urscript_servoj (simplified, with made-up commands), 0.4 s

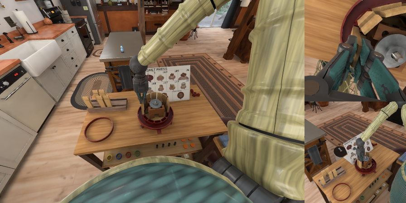R joints 145 22 29 124 -52 -44 67, 598 -126 227, 1 0 -100, -18 -98 0, 8. Torso joints 675. Base. Camera 126 -27 704, 65 -23 -72, -33 -94 0
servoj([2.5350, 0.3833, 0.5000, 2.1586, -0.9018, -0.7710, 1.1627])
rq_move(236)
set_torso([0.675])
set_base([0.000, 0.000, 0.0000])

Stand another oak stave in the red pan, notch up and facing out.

servoj([2.5297, 0.3761, 0.4854, 2.1632, -0.9169, -0.7492, 1.1698])
rq_move(254)
set_base([0.000, 0.000, -0.0001])
